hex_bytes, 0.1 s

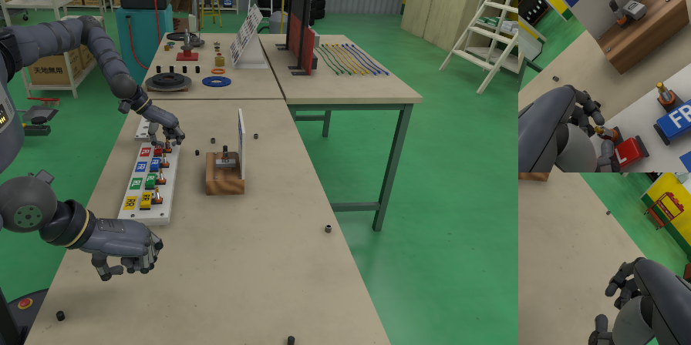R -196 497 473, 6 100 2, 87 -6 48, 15, tips 17 26 106, 17 68 108, 7 44 74, -10 40 66, -21 39 59. L -264 581 1080, 5 100 0, -100 5 -8, 11, tips 18 -28 106, 17 -66 108, 6 -43 74, -10 -40 66, -21 -39 60. Base. Camera 621, 2 52 85, 100 -3 0

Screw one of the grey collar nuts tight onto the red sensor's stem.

800800800800800800D9C80080080080080080080080080080080080080080080080580D7FD7EA7D15A0E21800800800800800800800800800800800800800800800800800800
